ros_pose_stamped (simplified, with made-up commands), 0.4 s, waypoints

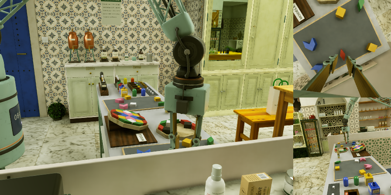R 728 -427 816, 0 0 -100, 79 -61 0, 39. Camera 449 -1046 1204, 23 93 -27, 97 -24 1
pose: {position: {x: 0.7282, y: -0.4265, z: 0.8159}, orientation: {x: -0.897, y: -0.442, z: 0.000, w: 0.001}}
gripper: {position: 0.0389}

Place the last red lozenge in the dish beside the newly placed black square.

pose: {position: {x: 0.7302, y: -0.4270, z: 0.7939}, orientation: {x: -0.898, y: -0.441, z: 0.000, w: -0.001}}
